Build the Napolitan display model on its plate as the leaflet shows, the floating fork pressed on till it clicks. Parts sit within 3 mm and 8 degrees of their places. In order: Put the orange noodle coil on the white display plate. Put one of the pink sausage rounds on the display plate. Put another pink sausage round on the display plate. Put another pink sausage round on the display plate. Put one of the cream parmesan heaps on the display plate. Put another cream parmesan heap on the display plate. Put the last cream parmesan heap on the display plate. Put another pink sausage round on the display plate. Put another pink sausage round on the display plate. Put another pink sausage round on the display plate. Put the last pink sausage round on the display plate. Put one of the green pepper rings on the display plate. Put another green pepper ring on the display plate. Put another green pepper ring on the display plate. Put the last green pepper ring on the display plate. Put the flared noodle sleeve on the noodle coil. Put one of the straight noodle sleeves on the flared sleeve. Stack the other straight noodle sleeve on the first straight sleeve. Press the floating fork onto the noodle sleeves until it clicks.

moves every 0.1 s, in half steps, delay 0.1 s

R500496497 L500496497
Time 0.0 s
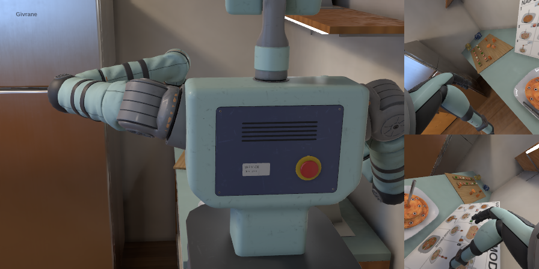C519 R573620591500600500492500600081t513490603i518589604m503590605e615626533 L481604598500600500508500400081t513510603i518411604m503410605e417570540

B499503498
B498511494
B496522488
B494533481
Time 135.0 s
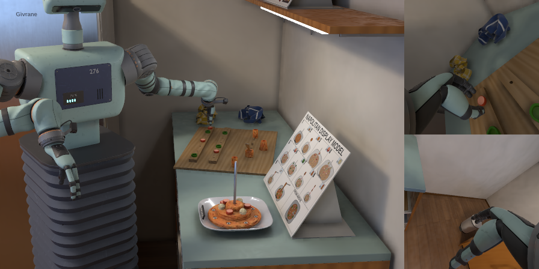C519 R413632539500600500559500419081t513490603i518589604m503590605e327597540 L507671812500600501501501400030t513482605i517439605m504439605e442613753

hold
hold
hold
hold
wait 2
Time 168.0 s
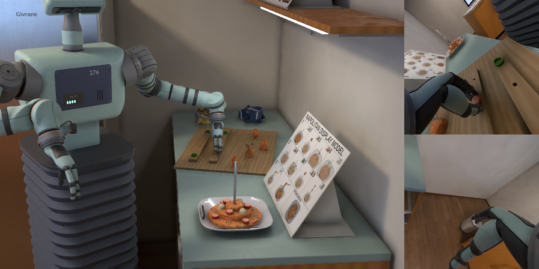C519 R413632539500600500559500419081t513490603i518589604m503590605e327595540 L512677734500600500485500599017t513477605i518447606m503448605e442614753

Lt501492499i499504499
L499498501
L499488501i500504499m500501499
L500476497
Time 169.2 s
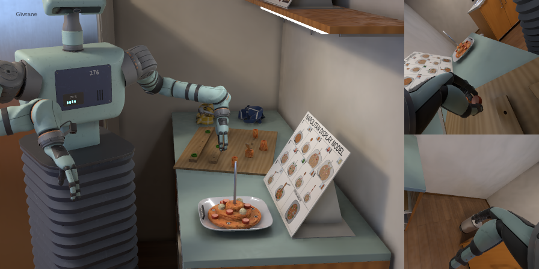C519 R413632539500600500559500419081t513490603i518589604m503590605e327595540 L517666709500600501479499598017t512477605i518447606m503447605e447612754

L521492394499492499500
L521494394499492499500e557526474
L521494394500492500500e561530466
L521492394500492500500e566528460
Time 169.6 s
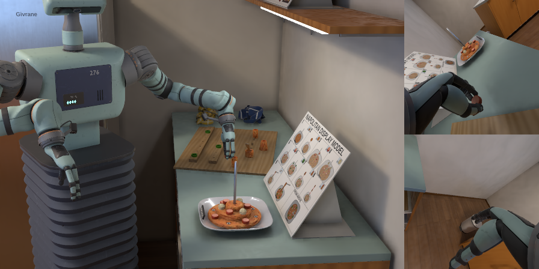C519 R413632539500600500559500419081t513490603i518589604m503590605e327595540 L522665686500600500473500596017t513477605i518447606m503447605e458617750

L521494394499492499500e567528453
L521494394499492499500e569530446
L521492394499492499500e568530438
L521492394499494499500e565528429
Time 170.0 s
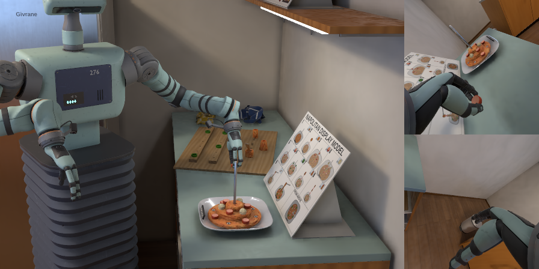C519 R413632539500600500559500419081t513490603i518589604m503590605e327595540 L527665659500600501466499594017t513477605i518447606m503447605e478625736

L521492394499494499500e560528422
L521494394499492499500e556528416
L521494394500492500500e550526410
L520494396500492500500e544524405
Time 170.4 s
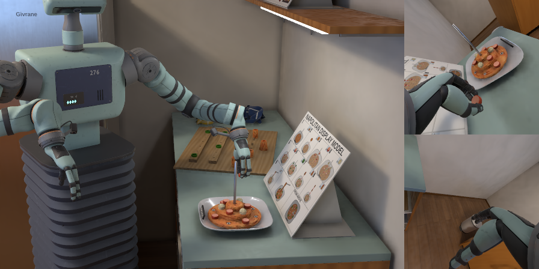C519 R413632539500600500559500419081t513490603i518589604m503590605e327595540 L532664635500600500461500592017t513477605i518447606m503447605e490630717

L520500399499492499500
L517506404499492499500
L515514422
L510522442499496499500
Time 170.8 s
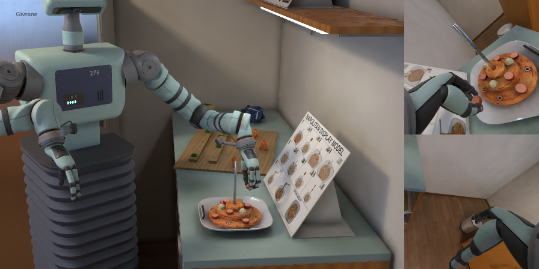C519 R413632539500600500559500419081t513490603i518589604m503590605e327595540 L536664615499600500456499590017t513477605i518447606m503447605e496633702

L504522466
L502520486
L500510497
hold
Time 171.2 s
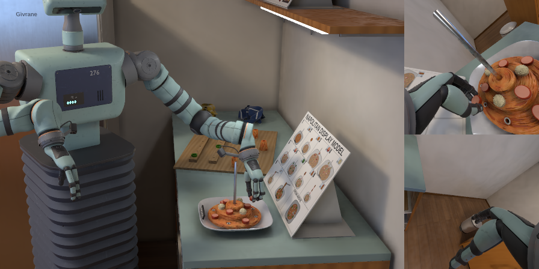C519 R413632539500600500559500419081t513490603i518589604m503590605e326595540 L538670606500600500455500589017t513477605i518447606m503447605e496635693

L499498501
hold
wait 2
Lt502494499m500501500
hold
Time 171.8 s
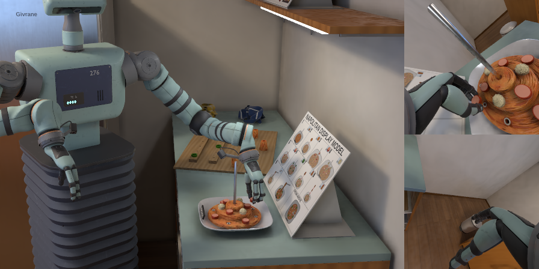C519 R413632539500600500559500419081t513490603i518589604m503590605e326595540 L538670606500600500455500589017t513477605i518447606m503447605e496636693

hold
L499506501499500501500
L499514501497500503500
L499514501
